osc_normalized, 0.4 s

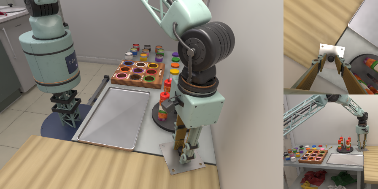R 834 -606 890, 0 0 -100, -41 91 0, 41. Camera 768 -981 1365, -14 79 -59, 98 18 1

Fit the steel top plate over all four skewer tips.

[0.000, 0.000, 0.000, 0.000, 0.000, 0.000, 0.78]
